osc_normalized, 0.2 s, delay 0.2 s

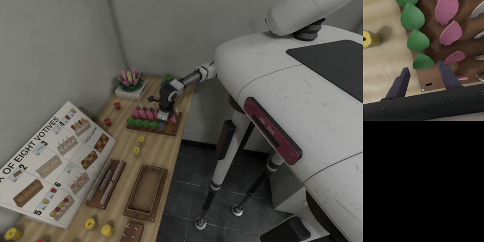R 474 321 69, 11 18 -98, 87 -49 1, 57. Base. Camera -153 407 768, 65 -20 -74, -30 -95 0

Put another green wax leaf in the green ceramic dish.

[0.011, 0.014, -0.066, 0.007, 0.012, 0.014, -0.04, 0.000, 0.000, 0.000]
